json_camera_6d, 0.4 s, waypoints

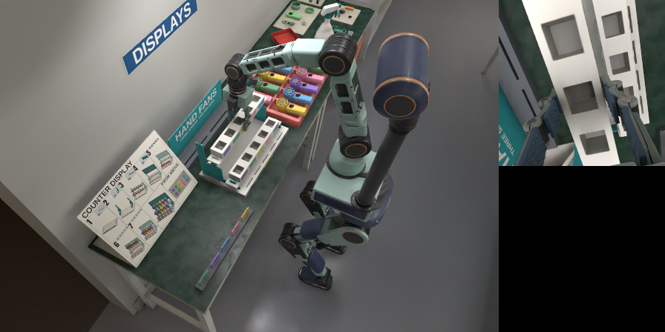R -41 -171 1465, 0 58 82, 88 39 -27, 52. Base. Camera 1266, 0 -59 -81
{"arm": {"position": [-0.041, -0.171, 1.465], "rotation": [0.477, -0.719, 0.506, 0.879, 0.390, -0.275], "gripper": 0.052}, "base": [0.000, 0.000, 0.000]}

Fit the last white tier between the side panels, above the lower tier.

{"arm": {"position": [-0.042, -0.173, 1.467], "rotation": [0.477, -0.696, 0.538, 0.879, 0.388, -0.277], "gripper": 0.042}, "base": [0.000, 0.000, 0.000]}
